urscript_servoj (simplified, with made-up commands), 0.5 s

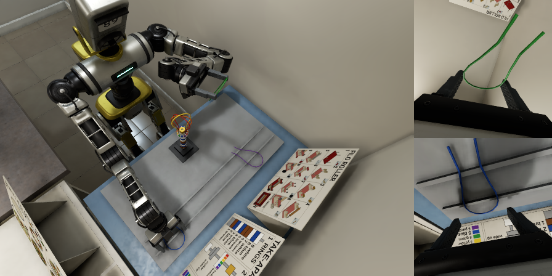R joints 52 3 7 58 0 -80 -7, 675 -280 67, 50 -1 -87, 2 100 0, 100. L joints 81 30 -64 134 -11 -115 63, 468 149 436, 95 29 15, -29 96 0, 80. Torso joints 461. Base. Camera 734 -232 984, -26 35 -90, 72 69 6
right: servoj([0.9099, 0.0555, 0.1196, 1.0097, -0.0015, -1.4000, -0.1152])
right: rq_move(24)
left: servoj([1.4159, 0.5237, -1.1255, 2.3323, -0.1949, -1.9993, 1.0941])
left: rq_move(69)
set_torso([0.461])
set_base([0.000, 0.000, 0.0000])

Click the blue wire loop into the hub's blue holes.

left: servoj([1.2041, 0.2344, -1.1353, 2.3669, -0.8198, -2.0029, 0.9081])
left: rq_move(92)
set_base([0.000, 0.000, -0.0001])
